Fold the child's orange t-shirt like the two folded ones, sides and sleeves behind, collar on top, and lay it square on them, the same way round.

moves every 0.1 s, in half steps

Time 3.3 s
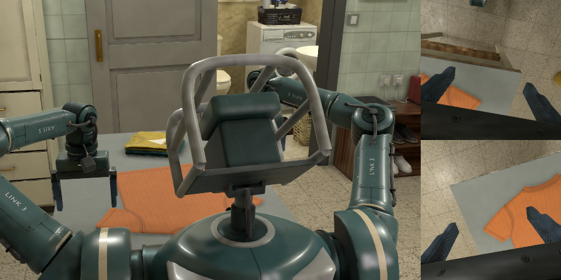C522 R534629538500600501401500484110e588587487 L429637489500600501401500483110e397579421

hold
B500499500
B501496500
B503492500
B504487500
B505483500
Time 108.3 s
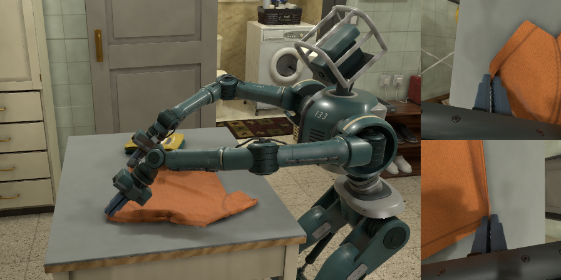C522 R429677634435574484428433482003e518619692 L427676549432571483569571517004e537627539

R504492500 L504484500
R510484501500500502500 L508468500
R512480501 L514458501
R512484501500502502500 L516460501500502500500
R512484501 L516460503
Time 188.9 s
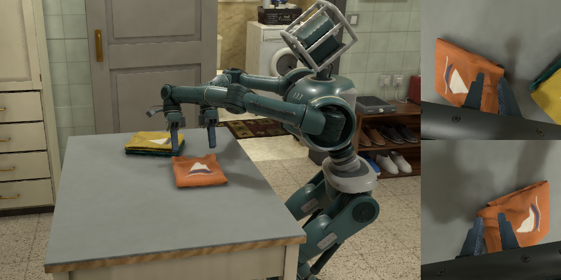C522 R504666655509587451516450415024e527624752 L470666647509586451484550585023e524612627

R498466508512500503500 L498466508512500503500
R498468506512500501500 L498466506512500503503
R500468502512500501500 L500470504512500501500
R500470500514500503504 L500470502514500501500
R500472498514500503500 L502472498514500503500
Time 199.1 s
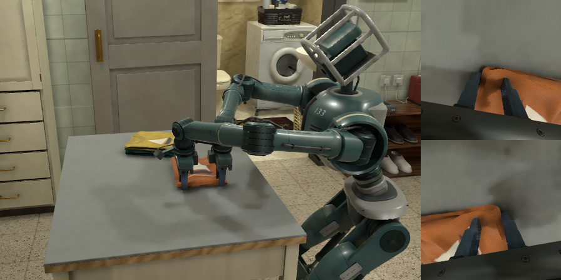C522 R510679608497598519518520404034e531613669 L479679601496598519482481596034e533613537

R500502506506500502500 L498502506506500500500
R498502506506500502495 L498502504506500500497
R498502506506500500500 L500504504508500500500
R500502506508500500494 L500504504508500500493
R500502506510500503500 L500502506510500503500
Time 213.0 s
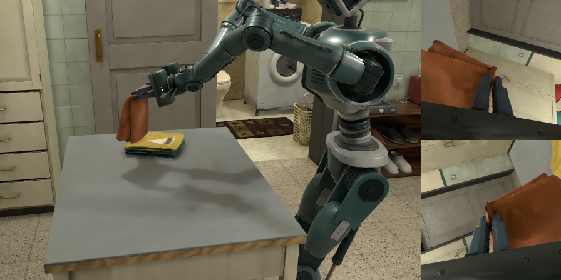C522 R445609661408531524530595492007e534548695 L437609630408531524470405508007e534549576

B502470508
B503467509
B504465510
B504463511
L500500500 B503462511
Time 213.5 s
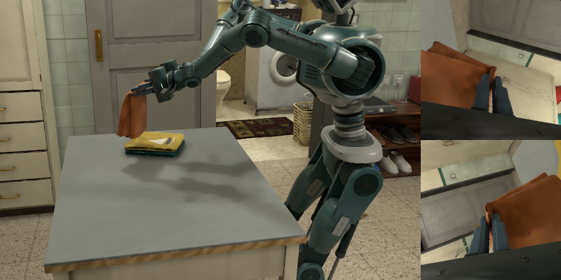C522 R442610673407531521531595493007e530548709 L435609642407531521470405507007e534549591

B503461511
B503461511
B504461511
B503461510
B503463510
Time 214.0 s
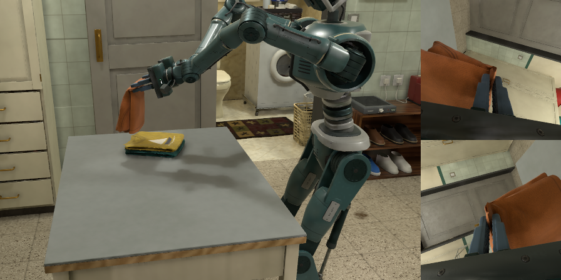C522 R438610686407531517531595495007e525548726 L432609655406531517470405505007e533549608

B503465510
B503467509
B503469508
B502473508
B502476507
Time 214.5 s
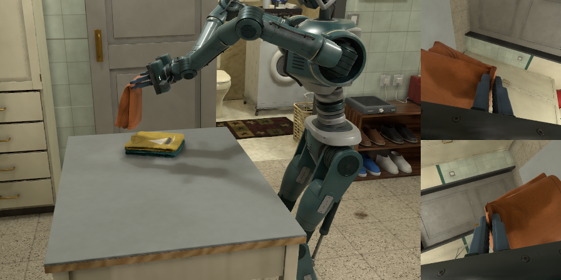C522 R435610697406531514531595495007e520548740 L430609666406531514469405504007e532549622

B502480506
B501484504
B501488503
B501492502
hold
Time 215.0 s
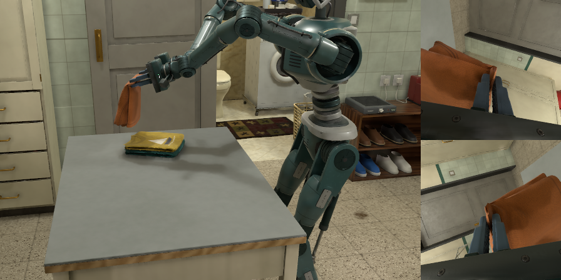C522 R433610702406531512531595496007e517548747 L429609671406531513469405504007e531549629

hold
hold
hold
hold
hold
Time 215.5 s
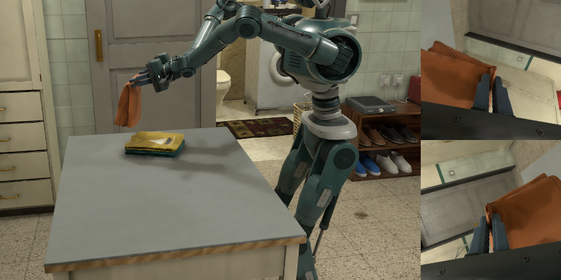C522 R433610702406531512531595496007e517548747 L429609671406531513469405504007e531549629

hold
R496506500 L496506500
R492512502 L492514502e492522494
R488516501 L490518501e491528491
R488516501 L488518499e493526492
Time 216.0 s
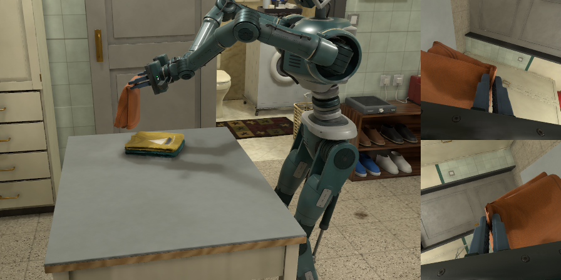C522 R431612703406531513531595496007e516550746 L427612671406531513469405504007e530552628

R488518499 L488516501e492526496
R488518501 L488518499e492528494
R488520501 L488520499e492530494
R490520501 L488520499e492530498
R490520501 L490520501e494530496
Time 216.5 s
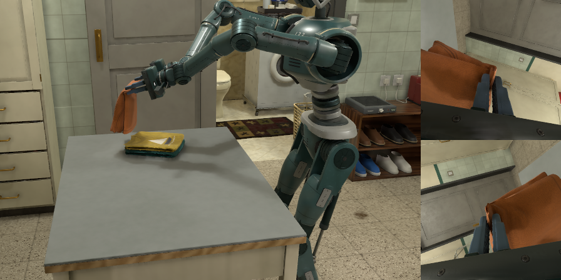C522 R428616703406531513531595496007e515554744 L424617671406531513469405504007e528560627

R492522502 L492520502e494530496
R492520500 L492522500e496530494
R496522500 L494522500e496530494
R498522500 L496522500e496528496
R500522500e494526504 L500522500e498524494
